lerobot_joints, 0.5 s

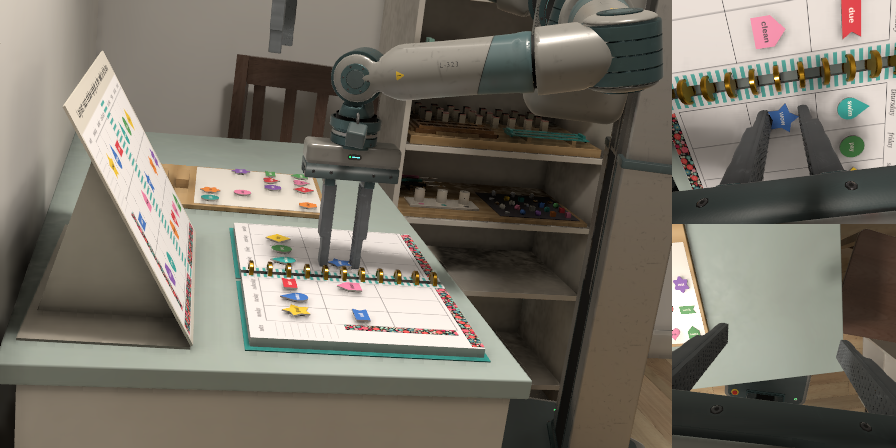R joints 100 16 -87 87 -81 96 -108, 624 -17 232, 0 0 -100, 0 -100 0, 128. L joints 99 94 -111 100 87 -77 -69, 404 668 26, 0 0 -100, 97 25 0, 33. Torso joints 679. Base. Camera 300 2033 478, 8 -96 -28, -99 -12 11
{"right_j1.pos": 100.0, "right_j2.pos": 15.9, "right_j3.pos": -86.9, "right_j4.pos": 86.6, "right_j5.pos": -80.7, "right_j6.pos": 96.4, "right_j7.pos": -108.5, "right_grip.pos": 100, "left_j1.pos": 98.6, "left_j2.pos": 94.2, "left_j3.pos": -111.5, "left_j4.pos": 100.1, "left_j5.pos": 86.8, "left_j6.pos": -77.2, "left_j7.pos": -69.0, "left_grip.pos": 26, "t1.pos": 679.3, "forward.pos": 0.0, "left.pos": 0.0, "turn_left.pos": 0.0}

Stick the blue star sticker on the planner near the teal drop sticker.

{"right_j1.pos": 100.0, "right_j2.pos": 15.9, "right_j3.pos": -86.9, "right_j4.pos": 86.6, "right_j5.pos": -80.7, "right_j6.pos": 96.4, "right_j7.pos": -108.5, "right_grip.pos": 100, "left_j1.pos": 98.8, "left_j2.pos": 94.2, "left_j3.pos": -111.1, "left_j4.pos": 100.2, "left_j5.pos": 87.0, "left_j6.pos": -77.8, "left_j7.pos": -69.0, "left_grip.pos": 38, "t1.pos": 679.3, "forward.pos": 0.0, "left.pos": 0.0, "turn_left.pos": 0.0}
